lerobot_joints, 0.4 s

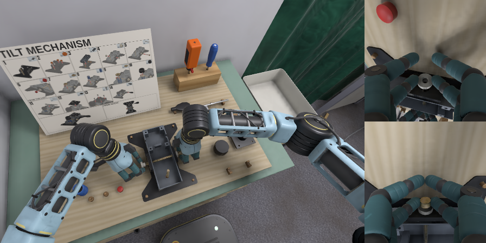R joints 69 10 -80 85 69 -94 -107, 446 29 47, 0 0 -100, -100 0 0, 0, tips 19 -8 128, 19 8 128, -19 14 130, -19 -14 130. L joints 56 53 -64 95 94 -87 -141, 445 204 39, -21 -35 -91, 97 1 -23, 16, tips 19 16 131, 19 -16 131, -19 -17 131, -19 17 131. Torso joints 639. Base. Camera 253 182 692, 42 -25 -87, -33 -94 11
{"right_j1.pos": 69.4, "right_j2.pos": 9.7, "right_j3.pos": -79.8, "right_j4.pos": 85.2, "right_j5.pos": 69.0, "right_j6.pos": -94.5, "right_j7.pos": -107.1, "right_grip.pos": 0, "right_thumb_x.pos": 18.5, "right_thumb_y.pos": -8.3, "right_thumb_z.pos": 128.4, "right_index_x.pos": 18.6, "right_index_y.pos": 7.7, "right_index_z.pos": 127.7, "right_middle_x.pos": -18.6, "right_middle_y.pos": 14.4, "right_middle_z.pos": 130.3, "right_ring_x.pos": -18.6, "right_ring_y.pos": -14.3, "right_ring_z.pos": 130.2, "left_j1.pos": 56.0, "left_j2.pos": 53.5, "left_j3.pos": -63.9, "left_j4.pos": 94.9, "left_j5.pos": 94.2, "left_j6.pos": -86.8, "left_j7.pos": -140.8, "left_grip.pos": 14, "left_thumb_x.pos": 18.6, "left_thumb_y.pos": 16.1, "left_thumb_z.pos": 131.3, "left_index_x.pos": 18.6, "left_index_y.pos": -15.8, "left_index_z.pos": 131.0, "left_middle_x.pos": -18.6, "left_middle_y.pos": -16.8, "left_middle_z.pos": 131.3, "left_ring_x.pos": -18.6, "left_ring_y.pos": 16.7, "left_ring_z.pos": 131.2, "t1.pos": 638.6, "forward.pos": 0.0, "left.pos": 0.0, "turn_left.pos": 0.0}

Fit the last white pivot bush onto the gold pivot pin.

{"right_j1.pos": 69.4, "right_j2.pos": 9.7, "right_j3.pos": -79.8, "right_j4.pos": 85.3, "right_j5.pos": 69.1, "right_j6.pos": -94.5, "right_j7.pos": -107.1, "right_grip.pos": 2, "right_thumb_x.pos": 18.5, "right_thumb_y.pos": -13.0, "right_thumb_z.pos": 129.6, "right_index_x.pos": 18.6, "right_index_y.pos": 11.3, "right_index_z.pos": 128.6, "right_middle_x.pos": -18.6, "right_middle_y.pos": 10.2, "right_middle_z.pos": 128.2, "right_ring_x.pos": -18.6, "right_ring_y.pos": -10.2, "right_ring_z.pos": 128.1, "left_j1.pos": 56.0, "left_j2.pos": 53.5, "left_j3.pos": -63.9, "left_j4.pos": 94.9, "left_j5.pos": 94.2, "left_j6.pos": -86.8, "left_j7.pos": -140.8, "left_grip.pos": 14, "left_thumb_x.pos": 18.6, "left_thumb_y.pos": 15.8, "left_thumb_z.pos": 131.0, "left_index_x.pos": 18.6, "left_index_y.pos": -15.8, "left_index_z.pos": 131.0, "left_middle_x.pos": -18.6, "left_middle_y.pos": 1.1, "left_middle_z.pos": 123.4, "left_ring_x.pos": -18.6, "left_ring_y.pos": -1.3, "left_ring_z.pos": 123.3, "t1.pos": 638.6, "forward.pos": 0.0, "left.pos": -0.1, "turn_left.pos": 0.0}
